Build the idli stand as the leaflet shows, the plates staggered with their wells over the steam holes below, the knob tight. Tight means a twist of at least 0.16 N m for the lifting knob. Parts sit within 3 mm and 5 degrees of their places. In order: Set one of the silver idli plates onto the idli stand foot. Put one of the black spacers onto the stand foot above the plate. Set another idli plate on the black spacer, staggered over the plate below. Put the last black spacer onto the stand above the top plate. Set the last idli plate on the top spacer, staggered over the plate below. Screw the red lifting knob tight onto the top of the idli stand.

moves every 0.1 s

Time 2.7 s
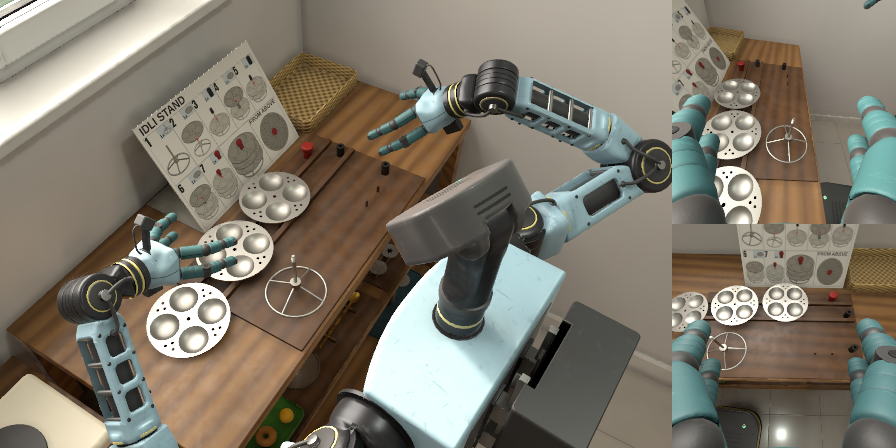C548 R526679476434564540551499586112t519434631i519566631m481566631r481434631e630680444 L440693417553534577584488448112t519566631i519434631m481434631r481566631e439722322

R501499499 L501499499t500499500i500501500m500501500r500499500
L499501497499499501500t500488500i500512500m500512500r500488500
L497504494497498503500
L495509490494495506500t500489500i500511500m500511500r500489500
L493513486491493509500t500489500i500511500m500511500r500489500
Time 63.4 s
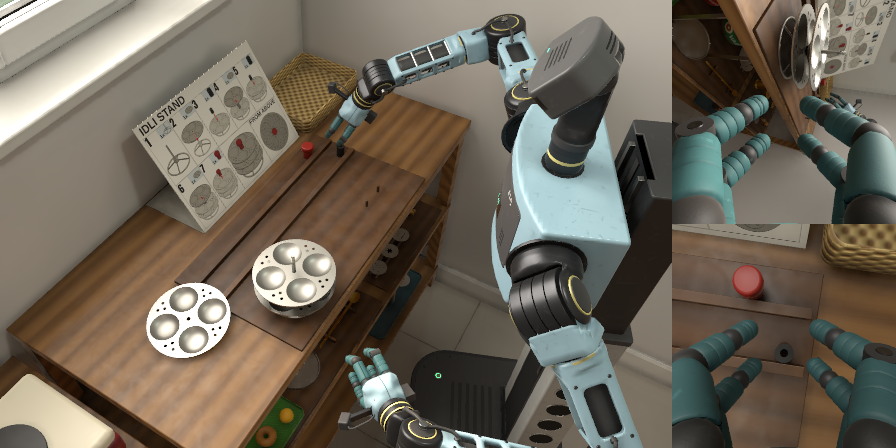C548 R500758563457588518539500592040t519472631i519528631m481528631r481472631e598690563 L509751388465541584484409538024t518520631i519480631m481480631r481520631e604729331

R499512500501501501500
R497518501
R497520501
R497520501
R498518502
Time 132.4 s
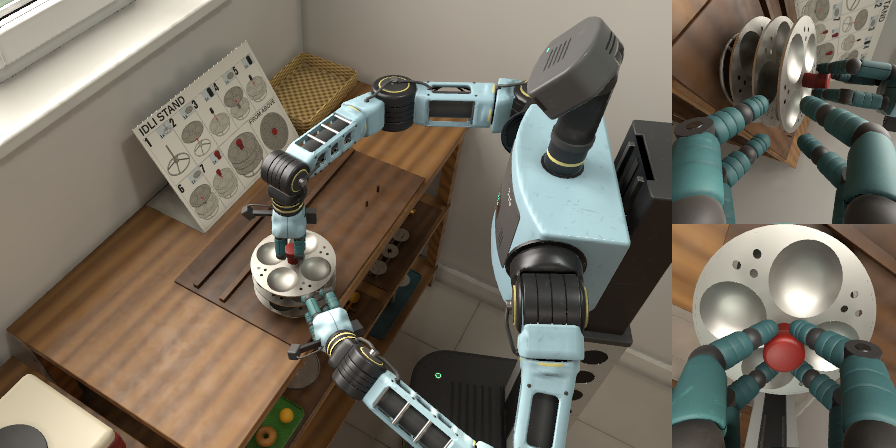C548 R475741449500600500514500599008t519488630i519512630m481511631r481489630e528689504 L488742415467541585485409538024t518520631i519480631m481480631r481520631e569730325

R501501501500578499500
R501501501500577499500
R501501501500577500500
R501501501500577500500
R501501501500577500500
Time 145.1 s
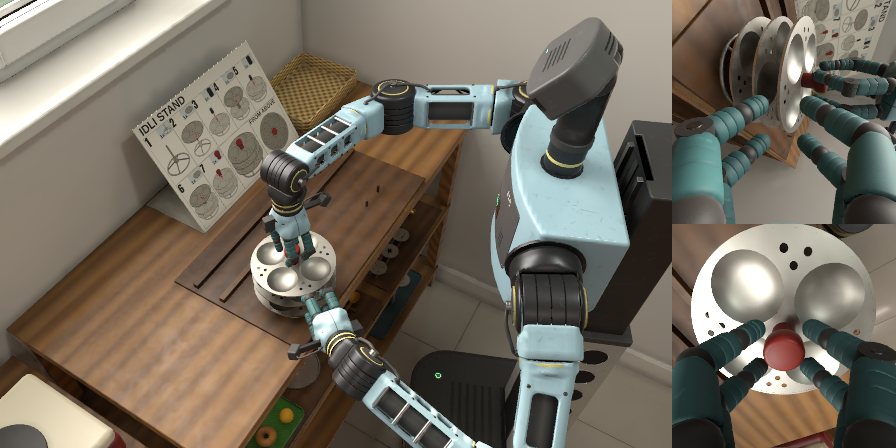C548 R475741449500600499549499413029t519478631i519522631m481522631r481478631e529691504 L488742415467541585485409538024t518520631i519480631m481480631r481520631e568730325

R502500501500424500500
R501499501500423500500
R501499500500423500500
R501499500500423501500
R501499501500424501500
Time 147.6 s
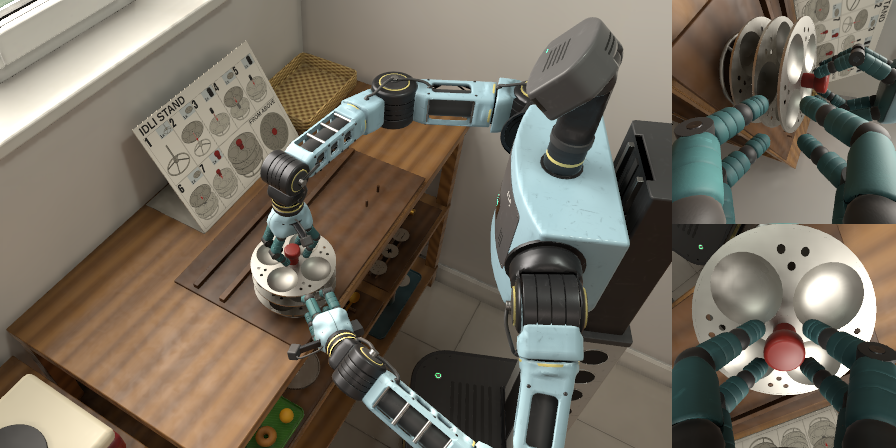C548 R475741449500600500412500453029t519478631i519522631m481522631r481478631e528688504 L488742415467541585485409538024t518520631i519480631m481480631r481520631e568730325

hold
hold
Rt500505500i500495500m500495500r500505500
hold
Rt500505500
Rt500505500i500495500m500495500r500505500
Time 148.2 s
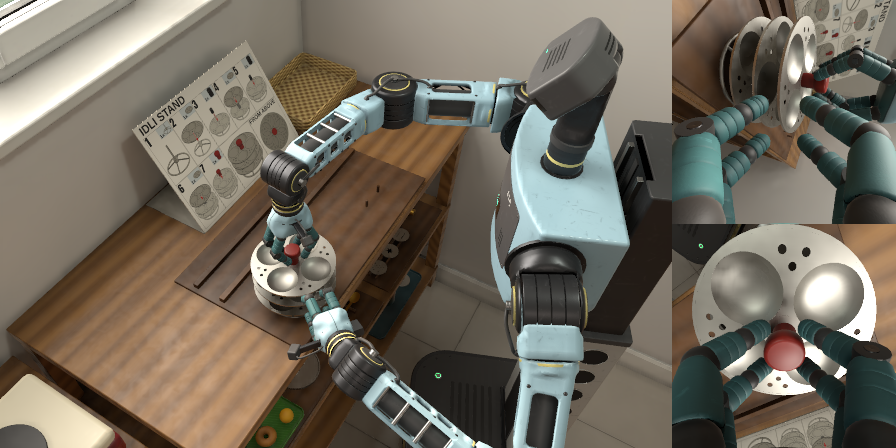C548 R475741449500600500412500453020t519483631i519518631m481518631r481482631e528688504 L488742415467541585485409538024t518520631i519480631m481480631r481520631e568730325

Rt500505500i500496500m500495500r500505500
Rt500505500i500496500
Rt500505500i500495500m500499500r500505500
Rt500502499i500497499m500496499r500503499
Rt500507496i500489495m500488495r500511495
Rt500511494i500482491m500480491r500518491
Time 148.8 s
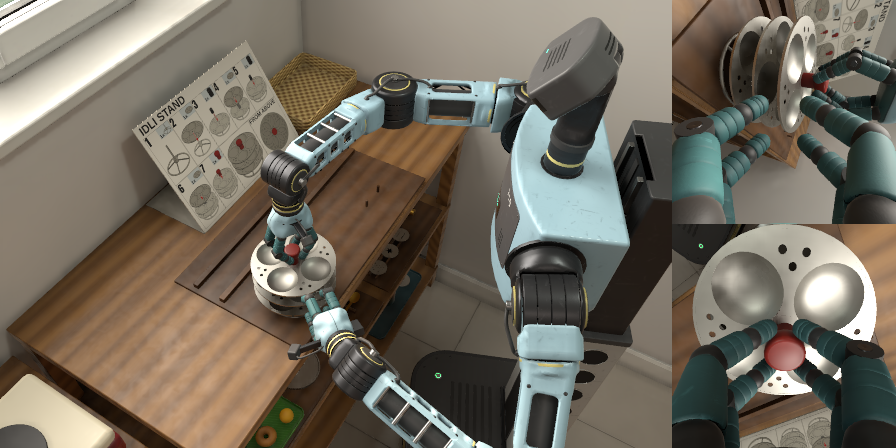C548 R475741449500600500412500453011t519487631i519514631m481514631r481487631e528688504 L488742415467541585485409538024t518520631i519480631m481480631r481520631e568730325

Rt500513494i500480491m500478490r500520491
Ri500482492m500480491
R501499501500503500500m500481491
R501500501500521500500i500483492r500518491
R501501501500542500500
R501501501500559500500
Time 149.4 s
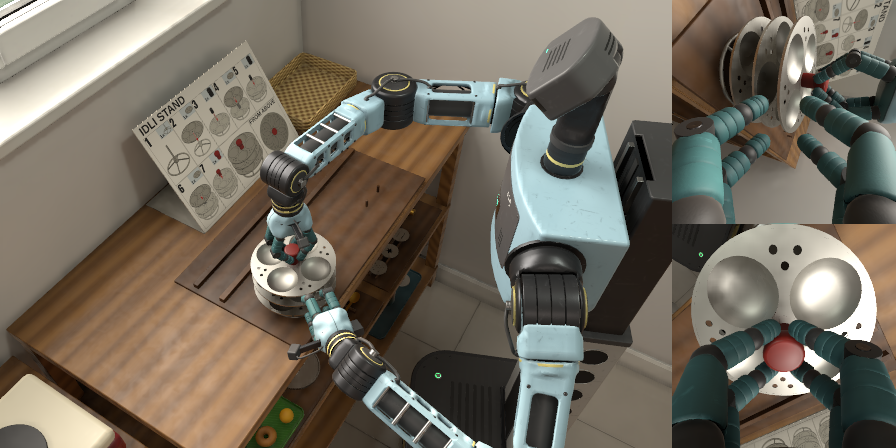C548 R475741449500600500406500467005t519490630i519511630m481512630r481489630e528688504 L488742415467541585485409538024t518520631i519480631m481480631r481520631e569730325

R501502501500568500500
R501503501500571500500
R501503501500572500500e501508500
R501503501500573500500
R501503501500573500500
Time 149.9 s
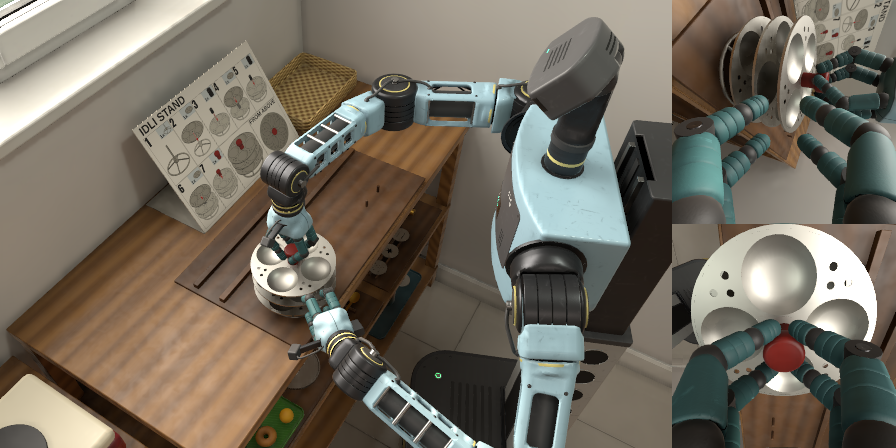C548 R475741449500600500416500554005t519490629i519511630m481512630r481489630e528689504 L488742415467541585485409538024t518520631i519480631m481480631r481520631e568730325

R501503501500573500500
R501503501500573500500
R501503501500573500500
R501504501500573500500
R501504501500573499500
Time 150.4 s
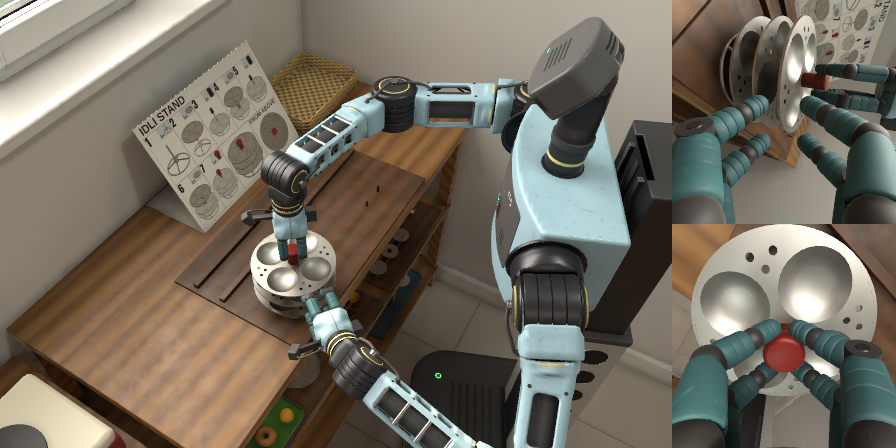C548 R475741449500600500496500600005t519490629i519511630m481512630r481489630e528690504 L488742415467541585485409538024t518520631i519480631m481480631r481520631e568730325

R501504501500573499500
R501504501500573499500
R501504501500573500500
R501504501500573500500
R501504501500573500500
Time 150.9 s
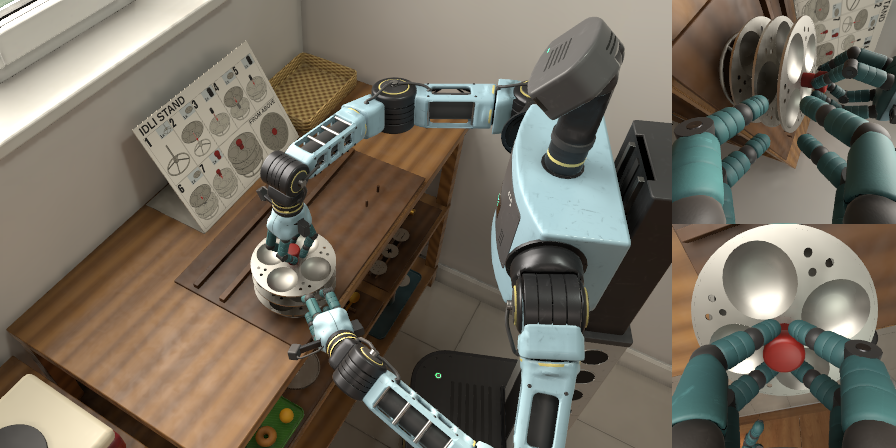C548 R475741449500600499579500561005t519490629i519511630m481512630r481489630e529691504 L488742415467541585485409538024t518520631i519480631m481480631r481520631e568730325

R501504501500574499500
R501504501500574499500
R501504501500573499500
R501504501500570499500
R501504501500552500500
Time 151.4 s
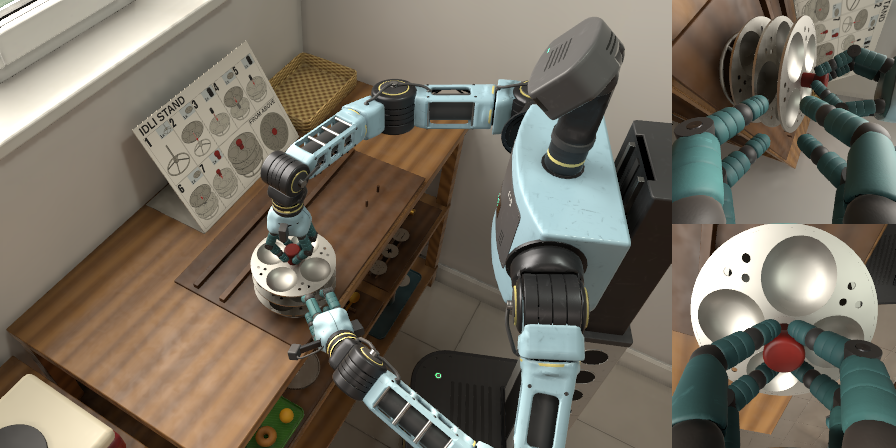C548 R475741449500600499596500471005t519490629i519511629m481512630r481489630e529692504 L488742415467541585485409538024t518520631i519480631m481480631r481520631e568730325

hold
R501504501500514500500
hold
hold
hold
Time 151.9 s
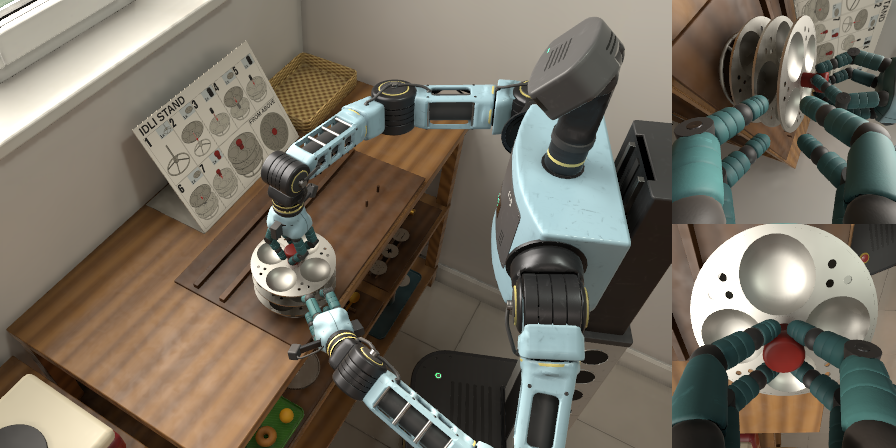C548 R475741449500600499585500447004t519490629i519510629m481512630r481490629e529692504 L488742415467541585485409538024t518520631i519480631m481480631r481520631e568730325

Rt499510496 L498498496497498500500t500507500i500493500m500494500r500507500
Rt499499500i500496498m500494497r500505498 L494496490494497499500t500519500i500482500m500482500r500519500
Rt499478503i500519503m500517502r500481503 L488492480490494499500t500527500i500473500m500473500r500527500
Rt499468503i500536502m500534501r500465502 L483488471486492498500
Rt499469502i500540501m500537500r500461501 L479482461482490498500e485472483
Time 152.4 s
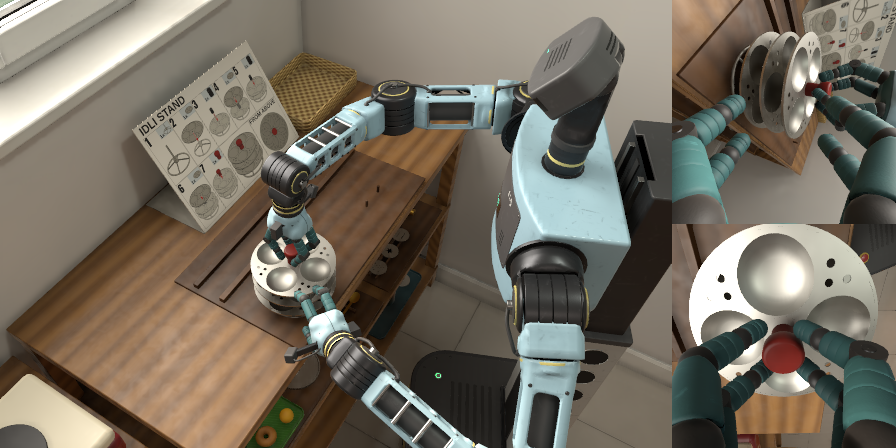C548 R475742449500600499584499446034t519473632i519522631m481523632r481477632e529692504 L485741410464548580482412544070t518544631i519458631m481458631r481542631e567726323

R501499501t500478499m500526499 L477477453479489497500e483466482
R502491501t500490499i500512499m500512499r500488499 L478473446477488497500
R502483501t500495499i500503500 L480470442477487497500
R502473501t500499499m500501500 L483471438477487497500
R502465501 L486472435477487497500
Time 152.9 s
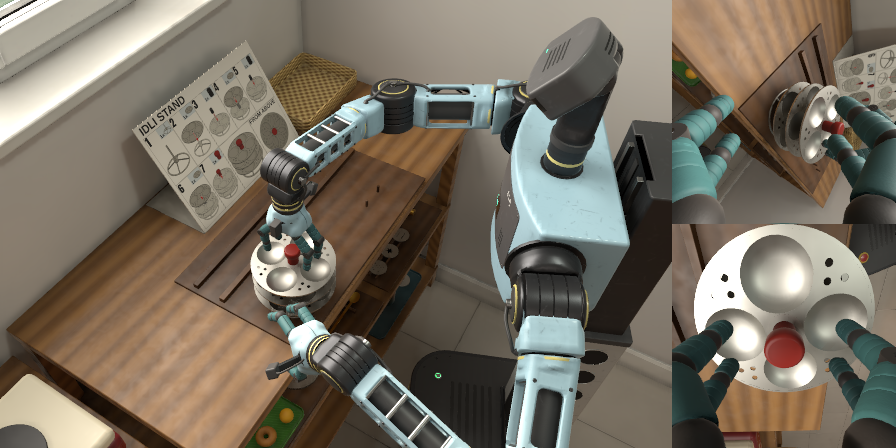C548 R475740449500600499584500446081t518452632i519549631m481548631r481451631e529691504 L477733393456567560472426562079t518548631i519453631m481453631r481547631e561712316

R502463501 L492475435477487497500
R502467504 L497479437478488497500
R503478514498500502500 L502485444480489497500
R506490527496500504500 L506490452483491498500
R511497544494500508500 L507495463486493498500
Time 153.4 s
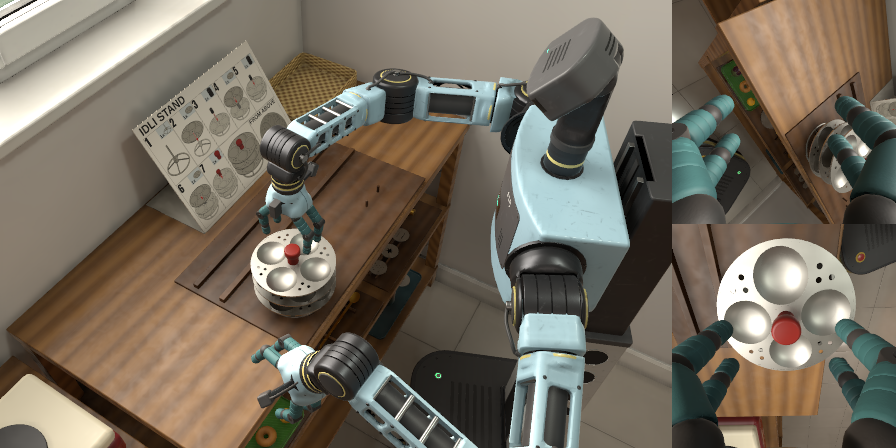C548 R475728451498600498584500446081t518452631i519548631m481548631r481451631e529686508 L474725366451582530458448575079t518548631i519452631m481452631r481548631e562705313

R517500558492500510500 L507498473490495498500
R524499568490500512500 L506499484493497499500
R529497572489500513500
R534495573489500513500
R537493572489500513500
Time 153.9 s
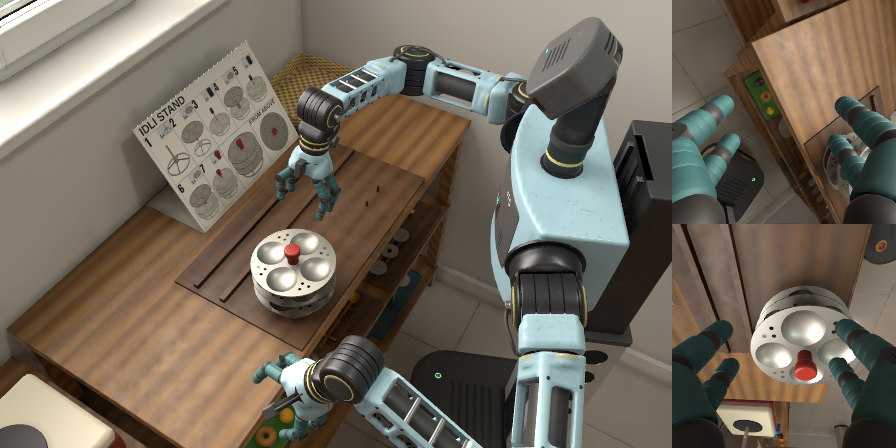C548 R482728472484598487584507446081t518452631i519548631m481548631r481451631e544691538 L475724359451585521455455577079t518548631i519452631m481452631r481548631e564707313

R538493569489500513500
R537494566490500513500
R534495559491500512500
R529497551492500510500
R523498539493500508500
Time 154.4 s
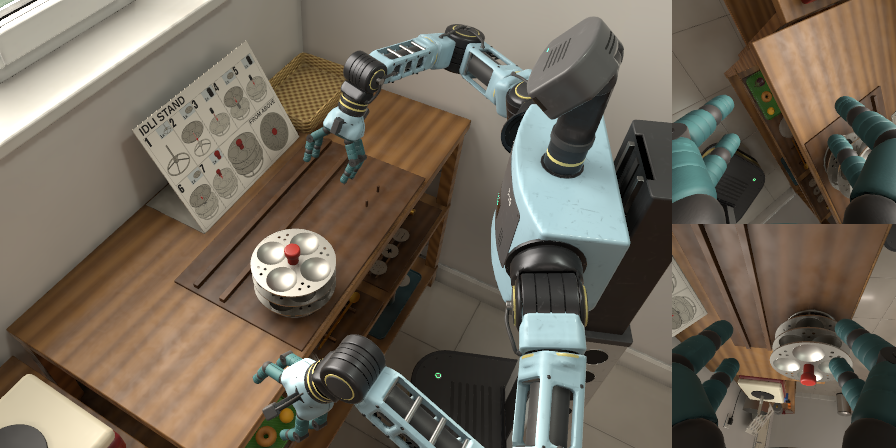C548 R496725498466590473582515444081t518452631i519548631m481548631r481451631e574692559 L475724359451585520455456577079t518548631i519452631m481452631r481548631e564707313

R516499529495500506500
R510499517
R505500509
hold
hold
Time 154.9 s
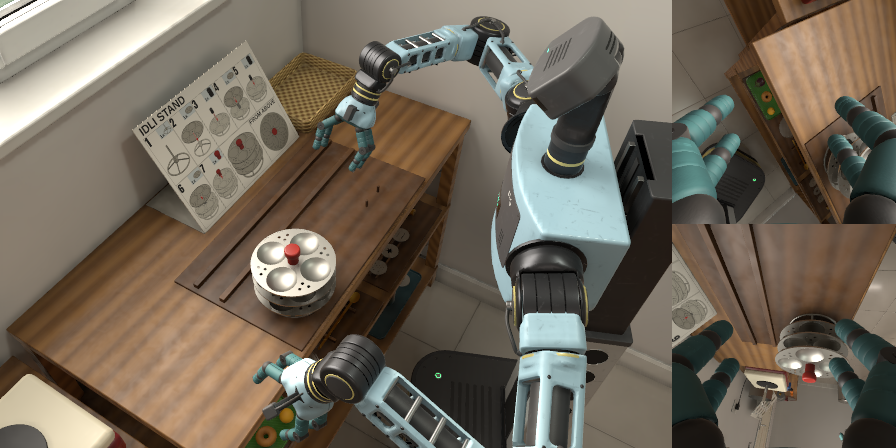C548 R500725506461587469581516443081t518452631i519548631m481548631r481451631e586690562 L475725359451585520454456577079t518548631i519452631m481452631r481548631e564707313

hold
hold
hold
hold
hold
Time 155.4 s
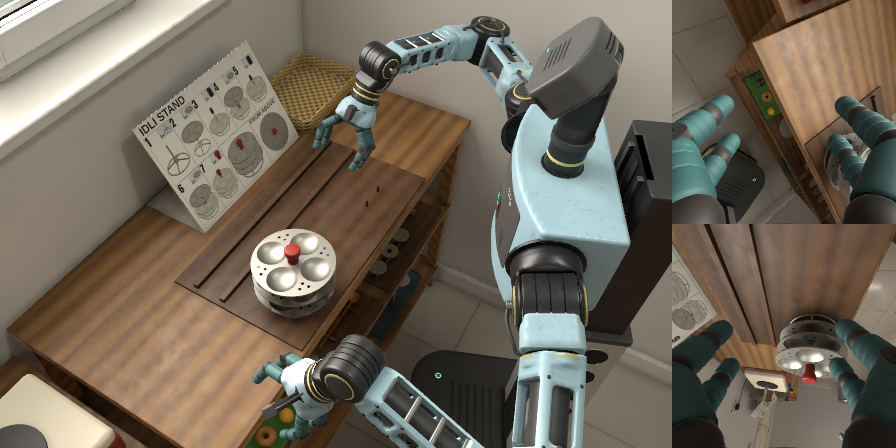C548 R500725506461587469581516443081t518452631i519548631m481548631r481451631e586690562 L475725359451585520455456577079t518548631i519452631m481452631r481548631e564707313

hold
hold
hold
hold
hold
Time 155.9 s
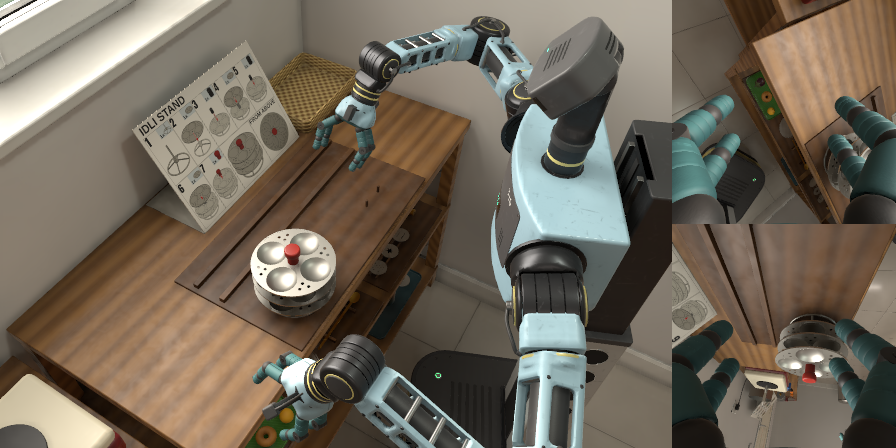C548 R500725506461587470581516443081t518452631i519548631m481548631r481451631e586690562 L475725359451585520454456577079t518548631i519452631m481452631r481548631e564707313

done
